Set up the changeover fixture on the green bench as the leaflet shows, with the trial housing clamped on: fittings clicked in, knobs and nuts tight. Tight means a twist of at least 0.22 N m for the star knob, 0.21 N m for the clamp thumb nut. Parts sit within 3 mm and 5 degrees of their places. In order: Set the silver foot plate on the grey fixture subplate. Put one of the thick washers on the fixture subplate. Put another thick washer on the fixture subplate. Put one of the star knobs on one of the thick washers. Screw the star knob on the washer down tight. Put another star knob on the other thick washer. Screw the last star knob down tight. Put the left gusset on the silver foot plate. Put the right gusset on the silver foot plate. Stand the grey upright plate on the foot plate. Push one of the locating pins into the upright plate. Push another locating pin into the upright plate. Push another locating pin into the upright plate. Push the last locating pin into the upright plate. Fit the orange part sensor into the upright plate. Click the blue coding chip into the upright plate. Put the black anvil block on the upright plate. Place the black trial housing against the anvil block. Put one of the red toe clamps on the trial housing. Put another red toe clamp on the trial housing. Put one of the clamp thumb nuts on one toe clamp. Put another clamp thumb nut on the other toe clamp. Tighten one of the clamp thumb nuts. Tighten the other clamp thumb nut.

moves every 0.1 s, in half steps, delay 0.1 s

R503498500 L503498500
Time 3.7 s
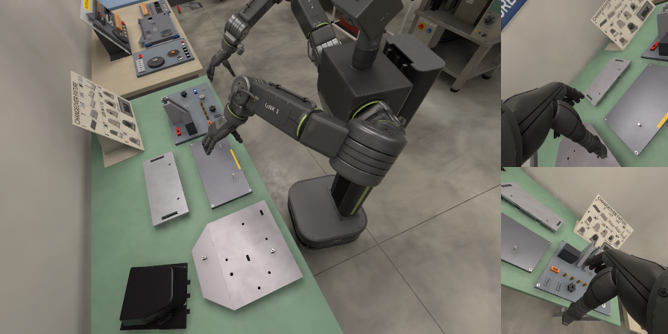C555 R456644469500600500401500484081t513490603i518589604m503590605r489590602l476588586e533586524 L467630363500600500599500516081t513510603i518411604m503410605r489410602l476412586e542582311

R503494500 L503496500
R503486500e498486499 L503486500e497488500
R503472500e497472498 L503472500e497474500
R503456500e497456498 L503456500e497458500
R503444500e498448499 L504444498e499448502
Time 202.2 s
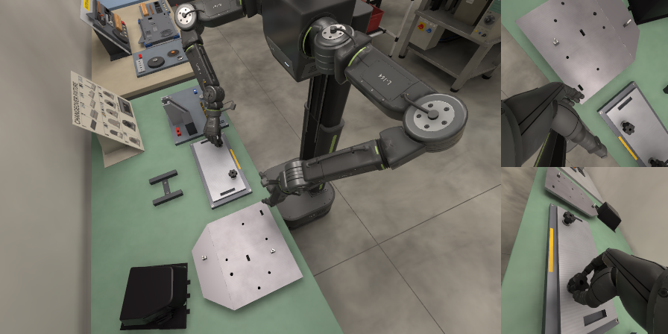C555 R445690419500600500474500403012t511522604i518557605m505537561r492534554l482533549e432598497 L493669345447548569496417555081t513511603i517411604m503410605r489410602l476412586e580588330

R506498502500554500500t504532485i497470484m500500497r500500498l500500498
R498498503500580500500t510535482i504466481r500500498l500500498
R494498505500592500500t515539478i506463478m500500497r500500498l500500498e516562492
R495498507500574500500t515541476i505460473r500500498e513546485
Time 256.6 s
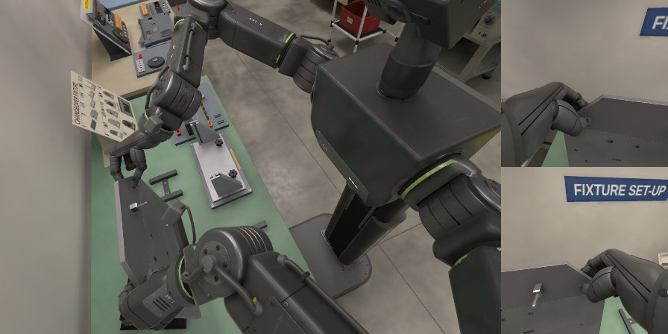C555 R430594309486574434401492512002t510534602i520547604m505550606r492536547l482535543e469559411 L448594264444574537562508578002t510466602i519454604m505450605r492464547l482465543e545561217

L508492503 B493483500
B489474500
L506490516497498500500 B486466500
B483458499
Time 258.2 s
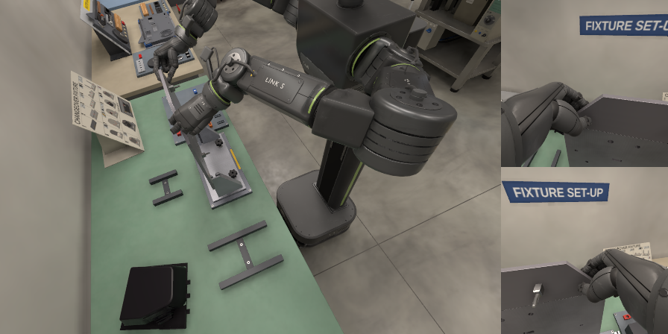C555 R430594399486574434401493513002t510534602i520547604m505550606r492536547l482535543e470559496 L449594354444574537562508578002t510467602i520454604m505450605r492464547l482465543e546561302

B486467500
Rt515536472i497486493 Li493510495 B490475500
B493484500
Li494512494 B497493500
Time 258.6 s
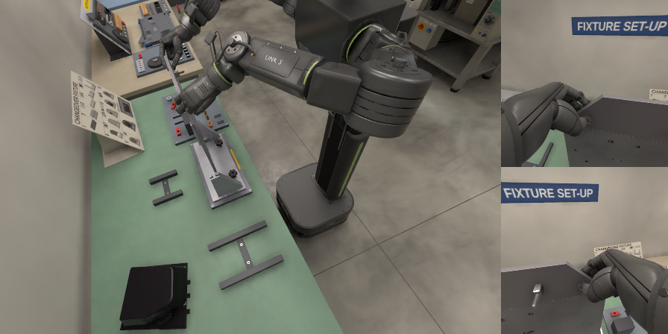C555 R431594413486574434401492513002t510534602i518547604m505550606r492536547l482535543e470559512 L449594368444574537562508578001t510466602i522455604m505450605r492464547l482465543e546561318

hold
Li495514493
hold
hold
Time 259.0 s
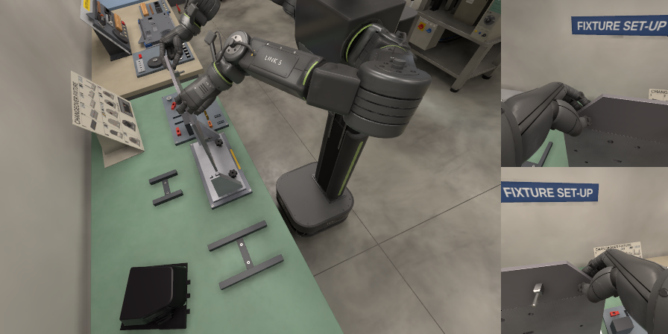C555 R431594412486574434401492513002t510535602i518547604m505550606r492536547l482535543e470559514 L449594367444574537562508578001t510466602i523455604m505450605r492464547l482465543e546561320

hold
hold
hold
hold
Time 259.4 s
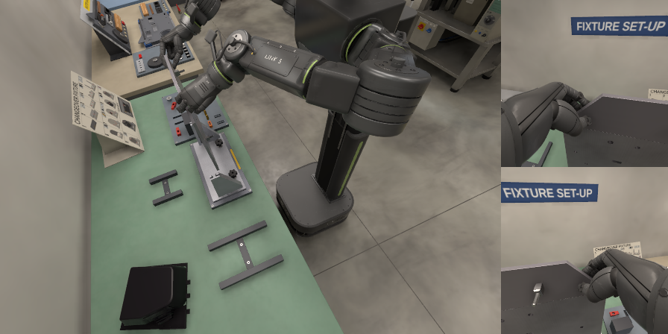C555 R431594414486574434401492513002t510535602i518548604m505550606r492536547l482535543e471559514 L449594369444574537562508578001t510466602i522454604m505450605r492464547l482465543e546560320

hold
R500500500500500500500 L501500498
R492508501 L494508501
R487512501 L490512500
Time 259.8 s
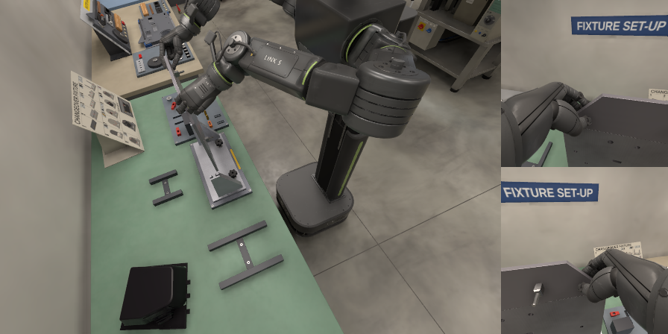C555 R430594413486574434401492513002t510535602i518548604m505550606r492536547l482535543e470559514 L449595368444574537562508578001t510466602i522454604m505450605r492464547l482465543e546561320

R486514502 L488512499i494515492m499527477
R492508501 L493508500
hold
hold
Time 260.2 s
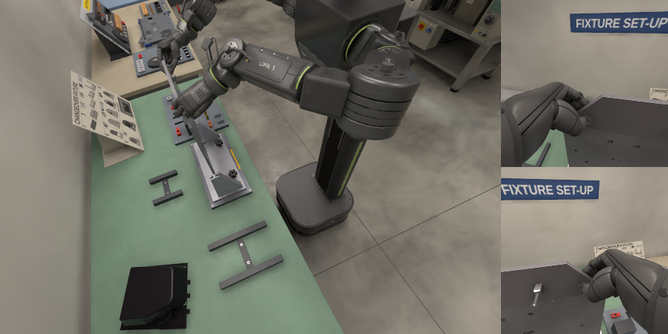C555 R427597413486574434401493512002t510535602i518547604m505550606r492536547l482535543e469561514 L446598368444574537562508578001t510466602i522454604m505450605r492464547l482465543e544562321

hold
hold
hold
hold
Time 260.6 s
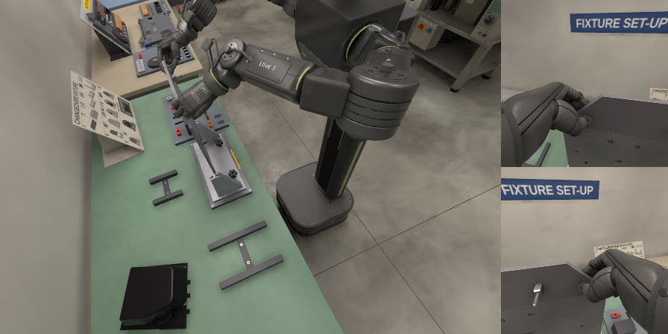C555 R428597413486574434401492512002t510535602i518548604m505550606r492536547l482535543e469562514 L446598368444574537562508578001t510466602i522454604m505450605r492464547l482465543e543562321

R503498502 L501496498
R502502501 L501500498
R503506502500504500500 L501504498
R503508502 L503506500
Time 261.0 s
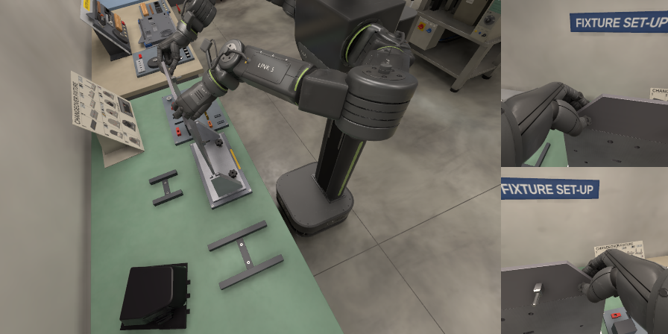C555 R427598412486574434401493512002t510535602i518548604m505550606r492536547l482535543e469562513 L445598367444574537562508578001t510466602i522454604m505450605r492464547l482465543e543563321

R505508503 L504508501
R505508503 L506510502
R505508503 L506510502t515464473i495516492
R505508503 L507508500
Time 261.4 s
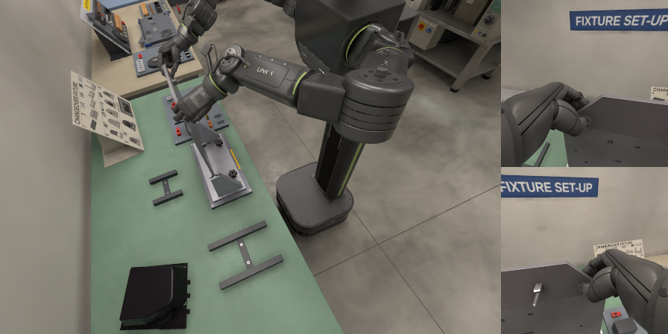C555 R427601412486574434401493513002t510535602i518548604m505550606r492536547l482535543e469563513 L445601367444574537562508578001t510466602i522454604m505450605r492464547l482465543e542564321

L507502500
Li499516492
hold
hold
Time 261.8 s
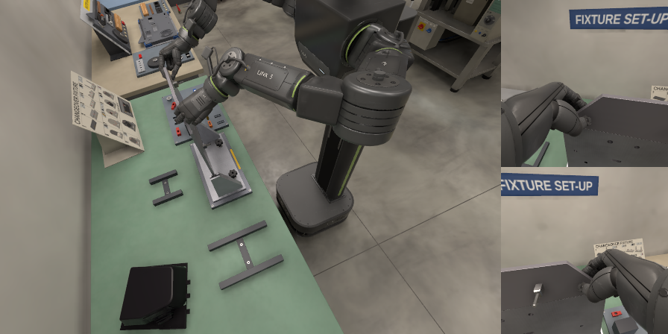C555 R427602412486574434401493513002t510535602i518548604m505550606r492536547l482535543e468564513 L445602367444574537562508578002t510466602i518453604m505450605r492464547l482465543e542565320

Ri499486494
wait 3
R509508504 L510508503
R513524506 L512524504
R515540506e492518497 L514540505e494516498
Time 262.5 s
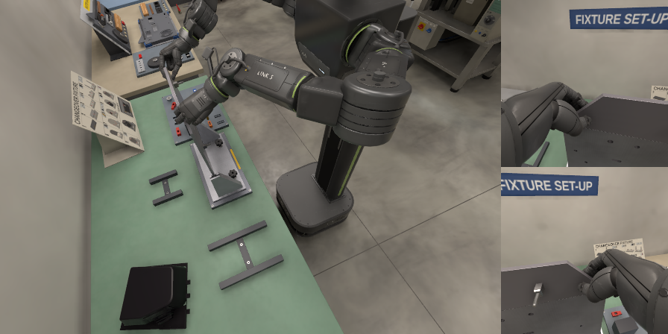C555 R427603412486574434401493513002t510535602i516548604m505550606r492536547l482535543e468564513 L445603368444574537562508578002t510466602i519454604m505450605r492464547l482465543e542565320

R515548506e492522497 L514546505e491522499
R513552506e491524496 L514552505e488528499
R513558506e489528495 L514556505e490530497
R511560505e489532492 L512562504e487532498
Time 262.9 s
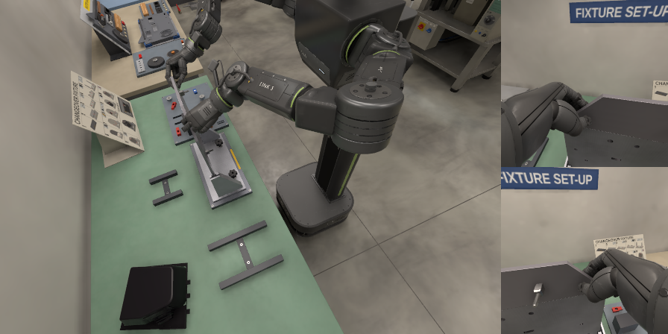C555 R429612413485574434401492513002t510535602i516548604m505550606r492536547l482535543e467568513 L447612368443574537562508578002t510466602i519454604m505450605r492464547l482465543e541569320

R509564504e488534489 L510564503e488534499
R509560504e490534490 L509560501e487534501
R509558504e490532490 L510556503e490532500
R508544503e491526491 L507544500e488526504
